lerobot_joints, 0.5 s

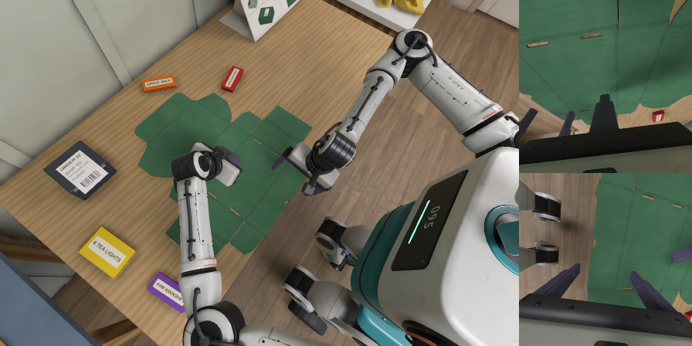R joints 92 23 -101 117 75 -81 5, 395 -49 31, 21 0 -98, 98 3 21, 120. L joints 75 26 -77 70 103 -66 129, 565 16 47, 1 -59 -81, 100 3 0, 0. Torso joints 286. Base. Camera 354 276 743, 17 -36 -92, -79 -60 9
{"right_j1.pos": 92.0, "right_j2.pos": 23.1, "right_j3.pos": -101.0, "right_j4.pos": 117.2, "right_j5.pos": 74.8, "right_j6.pos": -81.3, "right_j7.pos": 4.6, "right_grip.pos": 94, "left_j1.pos": 74.5, "left_j2.pos": 25.7, "left_j3.pos": -77.5, "left_j4.pos": 70.2, "left_j5.pos": 102.6, "left_j6.pos": -66.3, "left_j7.pos": 128.6, "left_grip.pos": 0, "t1.pos": 286.4, "forward.pos": 0.0, "left.pos": 0.0, "turn_left.pos": 0.0}

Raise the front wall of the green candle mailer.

{"right_j1.pos": 92.0, "right_j2.pos": 23.1, "right_j3.pos": -101.0, "right_j4.pos": 117.0, "right_j5.pos": 74.9, "right_j6.pos": -81.2, "right_j7.pos": 4.4, "right_grip.pos": 94, "left_j1.pos": 71.5, "left_j2.pos": 24.9, "left_j3.pos": -77.7, "left_j4.pos": 68.2, "left_j5.pos": 101.5, "left_j6.pos": -64.2, "left_j7.pos": 126.2, "left_grip.pos": 0, "t1.pos": 286.4, "forward.pos": 0.0, "left.pos": 0.0, "turn_left.pos": 0.0}
